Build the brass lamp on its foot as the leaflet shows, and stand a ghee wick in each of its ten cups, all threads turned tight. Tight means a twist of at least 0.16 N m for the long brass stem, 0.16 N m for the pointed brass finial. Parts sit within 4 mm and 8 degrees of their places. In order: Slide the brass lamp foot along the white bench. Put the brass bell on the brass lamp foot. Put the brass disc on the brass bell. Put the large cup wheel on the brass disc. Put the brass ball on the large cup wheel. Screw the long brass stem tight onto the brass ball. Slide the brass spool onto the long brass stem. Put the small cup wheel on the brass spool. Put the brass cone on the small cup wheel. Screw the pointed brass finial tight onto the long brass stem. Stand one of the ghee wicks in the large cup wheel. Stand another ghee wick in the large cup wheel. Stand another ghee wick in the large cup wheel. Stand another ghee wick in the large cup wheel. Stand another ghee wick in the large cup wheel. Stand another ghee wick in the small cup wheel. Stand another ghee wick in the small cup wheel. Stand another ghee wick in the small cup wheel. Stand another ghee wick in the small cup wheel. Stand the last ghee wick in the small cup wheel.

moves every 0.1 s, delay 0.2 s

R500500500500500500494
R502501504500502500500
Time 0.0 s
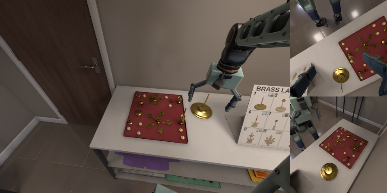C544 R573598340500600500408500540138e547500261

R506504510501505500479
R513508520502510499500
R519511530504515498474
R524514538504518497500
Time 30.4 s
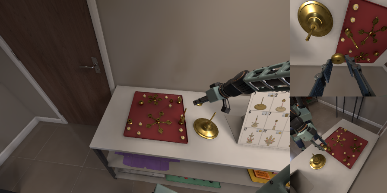C544 R590626368486586548404501471043e583511267

R527502481500504500500
R516505490
R507505496500501500500
R504503498
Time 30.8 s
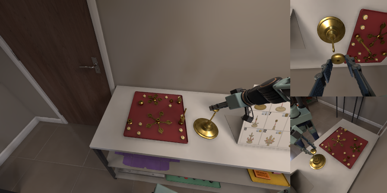C544 R604626358489587549402500478043e586511261

R501501499500501500500
hold
hold
hold
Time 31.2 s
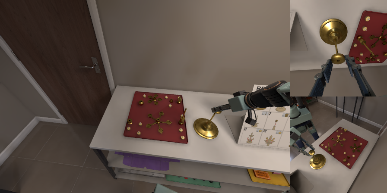C544 R606627357489586549402500479043e587511261

R500502500501500497500
R499506500502500494500
R498507499
R499507499
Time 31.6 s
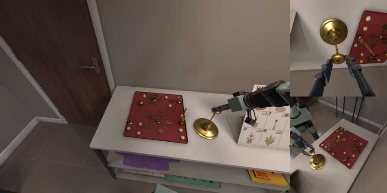C544 R606628357492586550402503479043e586511261

R500507500
R500508500
R500511500
R500516500
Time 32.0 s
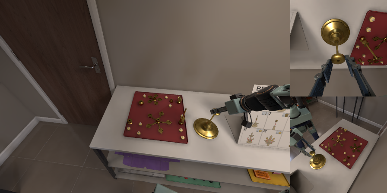C544 R605632357494586550402505479043e588512262

R500525500
R500533500
R500535500
R500531500
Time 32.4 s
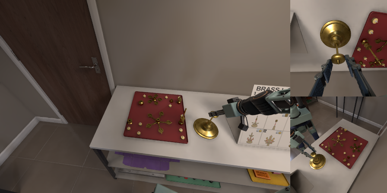C544 R606642357494586550402505479043e595517266

R500523500
R500515500
R500507500
R500504500500500500516
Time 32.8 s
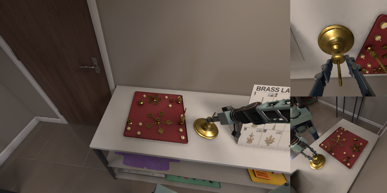C544 R605653357494586551402505479043e601524269

hold
hold
hold
hold
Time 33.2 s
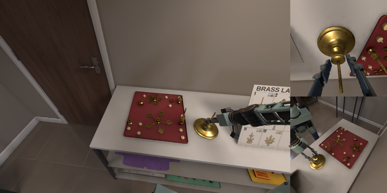C544 R606654357494586551402505479059e602525269

hold
R500492500
R500482500
R500471500
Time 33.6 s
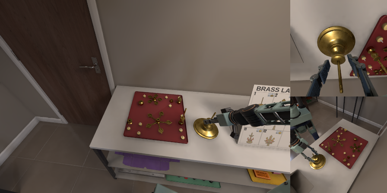C544 R605653357494586551402505479059e601524269

R499463499500502500497
R495459497499506500500e458470491
R489460494498510500500e449469494
R481470490498511500500
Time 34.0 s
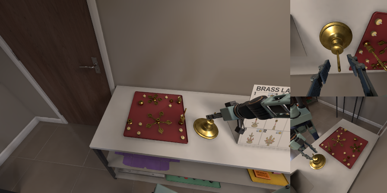C544 R605638357496586550402505483056e589514265

R475484486498511501500
R466498489497511501500
R459506495497512501496
R462509500497511501500
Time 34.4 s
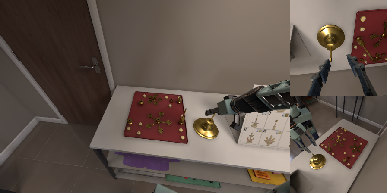C544 R594630352504588548400504500056e569505263

R470508503498509501500
R473508505498508501500e478500514
R473508506498508500500e477501514
R472509507499508500500
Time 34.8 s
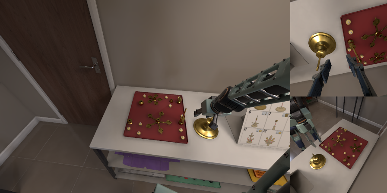C544 R580633353510589544401503515052e557503269

R472509508499508501500
R472509508498508501496
R467511510498510501500e469507517
R460514513498513502500
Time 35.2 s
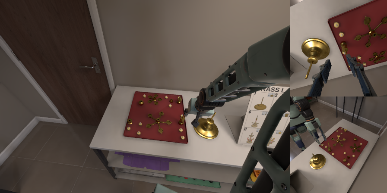C544 R568637357514590541404503527052e545505276

R456516516498515502500
R452517517498515502500
R452519517498515502496
R453521516499515502500
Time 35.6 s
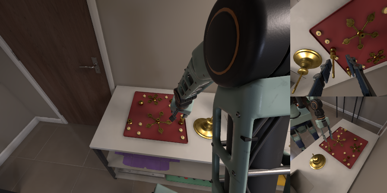C544 R550643363519592534411501546048e528511285

R457523515499514502500
R461525513499513502500
R473522509499510502500
R485517505499506502500
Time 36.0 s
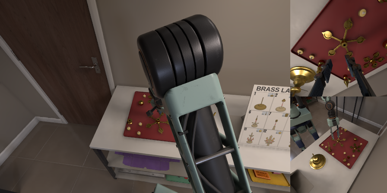C544 R531653371524593527424501565044e511522294

R494510502500503502497
R498506501500502501500
hold
R499501500
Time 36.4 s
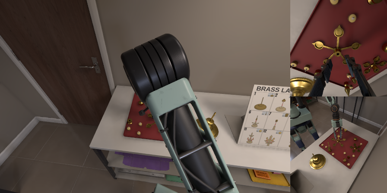C544 R527659372524594525428500570041e507527298

hold
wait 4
R501510500
R501520501
R500523501
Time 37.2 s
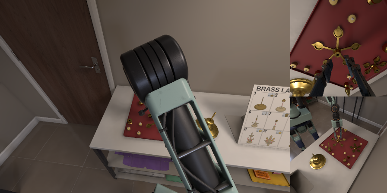C544 R527659372524594525428500570041e507528298

R499520500
R500512500
R500505500
hold
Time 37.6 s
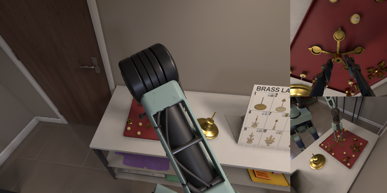C544 R527669372524594524428500570041e505533302

hold
R500500500500500500460
hold
hold
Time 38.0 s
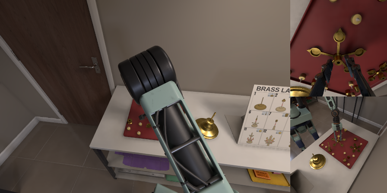C544 R527669372524594524428500570041e505534303

hold
hold
hold
hold
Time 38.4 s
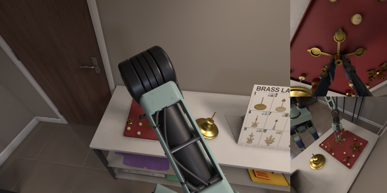C544 R527669372524594524428500570022e504534303

hold
R500491500
R500481500
R501467500501501500500
R502457499501502500500
R505448498500503500500
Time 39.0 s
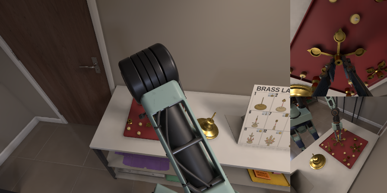C544 R527662372524594525429500570022e506529299

R509446497499503500500
R514447496500503500500
R520450494
R530457490500502499500
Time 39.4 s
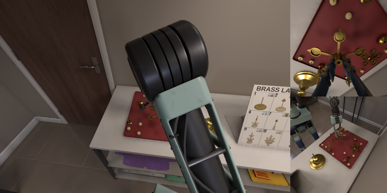C544 R530642371524594524431499573022e513516287

R539464487500503499500
R545479486500503500500
R551489485500503500500
R553497485500503500500
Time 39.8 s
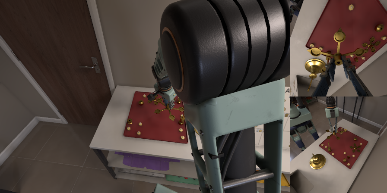C544 R544625366525594523434499575022e524508278

R553499487500503499500
R554500490500503499500
R555500493499503500500
R555499496500503500500
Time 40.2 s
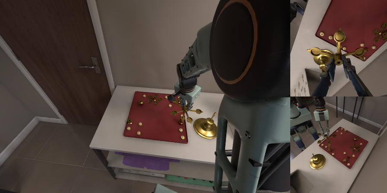C544 R567624360526594522437499578022e533506276

R554499499500502499500
R553499501500502499500
R548499503500503499500
R534499503
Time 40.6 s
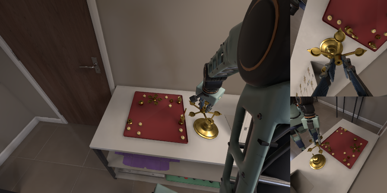C544 R591624358527594521440499580022e541507281

R520499502
R510498501
R504498500
R501499500
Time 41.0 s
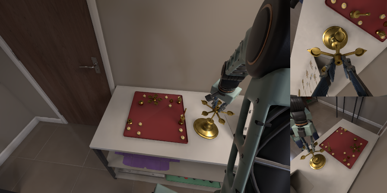C544 R604624359528594520442500581022e545508284

hold
hold
R500503500
R500507500
R500508500
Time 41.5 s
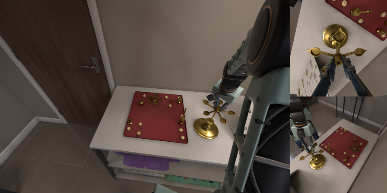C544 R605624359528594520442500581022e546509285

R500507499
R500506499
R500507500
R499510501
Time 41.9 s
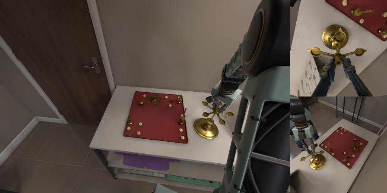C544 R605628359528594520442500581022e546510287

R499514500
R500521500
R500528499
R500530499
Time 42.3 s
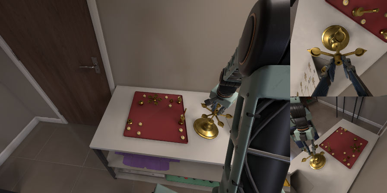C544 R605633359528594520442500581022e546512291

R499526500
R500517500
R500512500
R500506500
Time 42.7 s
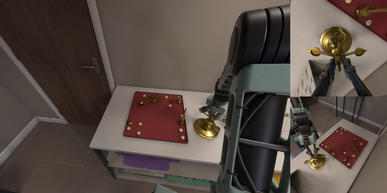C544 R605646359528594520442500581022e548517297

R500503500500500500515
hold
hold
hold
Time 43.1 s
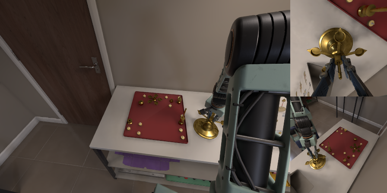C544 R605648359528594520442500581029e549518299

hold
hold
R496493497
R492484494
R487474491500497500500
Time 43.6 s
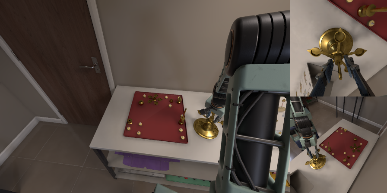C544 R605648359528594520442500581037e548517298

R483467491500493500503
R479463495500491500500
R476464502500490500500
R478476513499491500500
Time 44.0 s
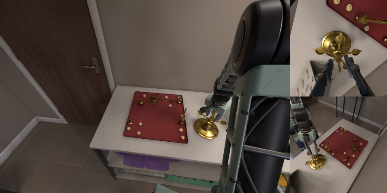C544 R598636356527594523436499577040e544509285

R480489523499492500503
R474502529500491500500
R464507531500490500500
R457510531500488500500
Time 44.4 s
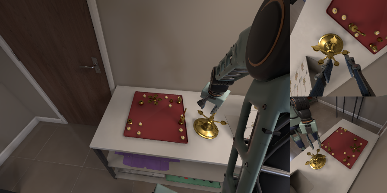C544 R589627362523594525427500568043e542508283

R454511530500488500503
R454511527501488500500
R452512526501487501500
R452512525500488501500
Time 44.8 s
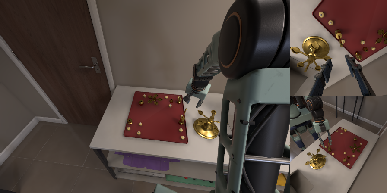C544 R570631376519594528416501554046e537512291

R453512524500488500504
R451512524501488500500
R452513524501488501500
R453513523501488501500
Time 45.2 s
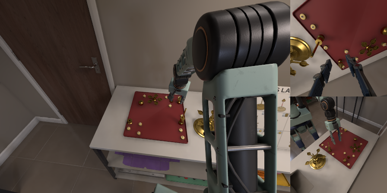C544 R547637389513594532407501536050e531518298

R452513523500488501504
R451514523500487500500
R452515524501487500500
R453516523501488501500
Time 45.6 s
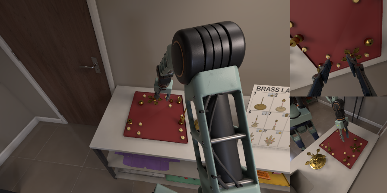C544 R529642398507594533402500520054e526526306

R453517522501488501504
R458520521501489500500
R464521518501490500500
R475518512500492501500
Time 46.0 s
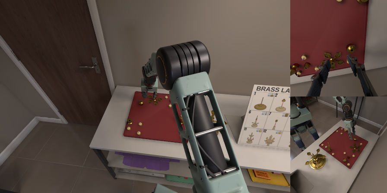C544 R508650408501594534400500502058e520538314

R488513506500495501500
R496507502
R498504501501499500500
hold
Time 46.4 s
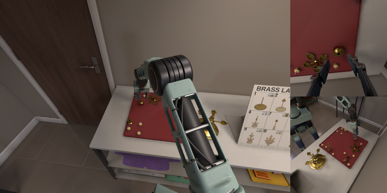C544 R499657413497594534400500492058e519545318

hold
hold
hold
R500507500
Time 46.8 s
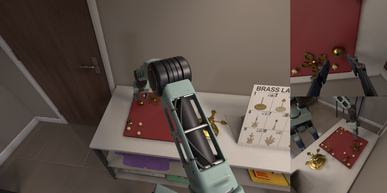C544 R499657413497594535400500491058e519545318

R500514500
R500521500
R499523500
R500522499
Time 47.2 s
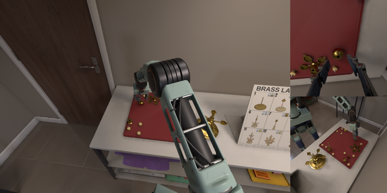C544 R499663414497594535400500491058e518548319

R500516500
R500509500
R500503500
hold
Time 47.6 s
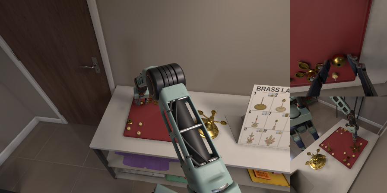C544 R499670413497594535400500491058e517552321

R500500500500500500460
R500500500500500500460
R500500500500500500460
R500500500500500500460
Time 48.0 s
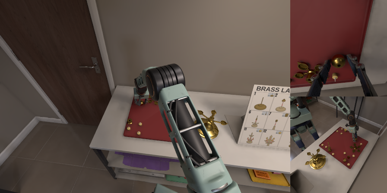C544 R499670413497594535400500491041e517552321

R500500500500500500490
R500500500500500500490
R500500500500500500490
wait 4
R500493500
R501485499
R508478497
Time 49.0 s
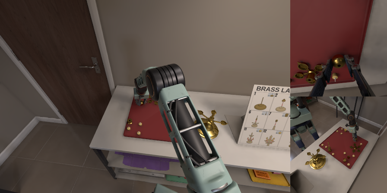C544 R499670413497594534400500491040e517552321

R519475494500501500500
R532474489500503501500
R542474485500503501500
R547476482500503500500
